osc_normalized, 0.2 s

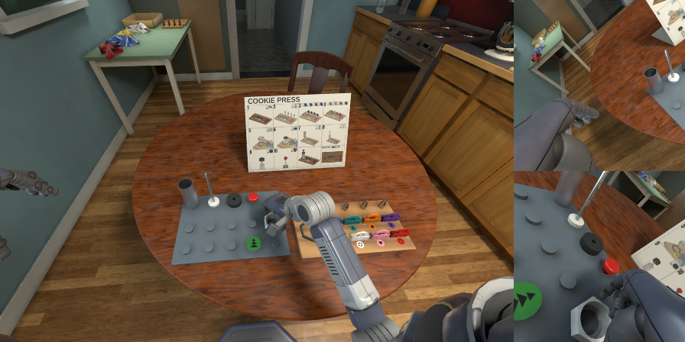R 454 -88 784, 2 1 -100, 86 50 2, 45, tips 15 6 124, 15 88 126, 6 44 74, -10 40 66, -21 40 59. L 322 370 1082, 0 0 -100, -100 0 0, 96, tips 15 12 123, 21 -106 124, 4 -106 125, -13 -107 122, -28 -104 102. Base. Camera 112 -5 1391, 68 -6 -73, -8 -100 0

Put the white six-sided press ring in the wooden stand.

[0.002, -0.001, -0.009, 0.000, 0.000, 0.000, 0.06, 0.000, 0.000, 0.000, 0.000, 0.000, 0.000, 0.000, 0.000, 0.000, 0.000, 0.000, 0.000, 0.000, 0.000, 0.000, 0.000, 0.000, 0.000, 0.000, 0.000, 0.000, -1.00, 0.000, 0.000, 0.000, 0.000, 0.000, 0.000, 0.000, 0.000, 0.000, 0.000, 0.000, 0.000, 0.000, 0.000, 0.000, 0.000, 0.000, 0.000]
